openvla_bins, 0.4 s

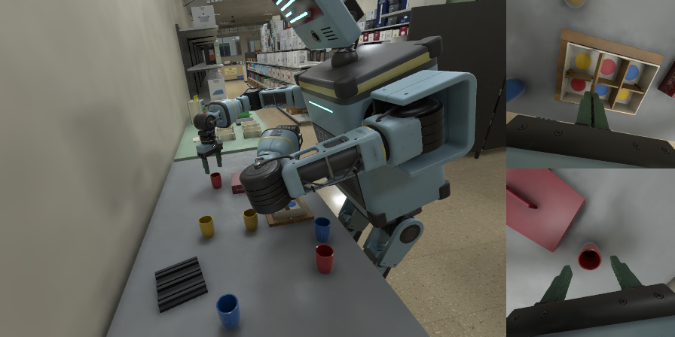R -177 -3 1091, 10 90 42, -59 40 -71, 68. L 133 80 882, 10 90 43, -16 -41 90, 2. Base. Camera 546, -10 -90 -43

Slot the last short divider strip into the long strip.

129 138 134 128 128 128 157 130 141 134 128 128 128 0 128 128 128
